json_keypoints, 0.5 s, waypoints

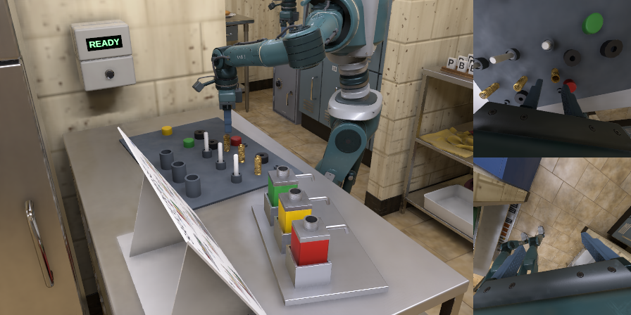R 332 -380 1088, 0 0 -100, 0 -100 0, 110. L 292 403 977, 0 0 -100, 42 -91 0, 37. Base. Camera -198 1511 1475, 35 -82 -45, -93 -38 -2
{"right": {"points": [332.0, -379.7, 1207.9, 331.9, -314.7, 1087.9, 332.0, -444.7, 1087.9]}, "left": {"points": [292.6, 403.2, 1097.2, 304.0, 376.7, 977.2, 280.0, 429.0, 977.2]}, "base": [0.0, 0.0, 0.000]}

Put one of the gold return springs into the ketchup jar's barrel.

{"left": {"points": [293.3, 403.9, 1097.3, 305.0, 377.2, 977.4, 281.0, 429.4, 977.2]}, "base": [-25.2, 23.9, 0.040]}
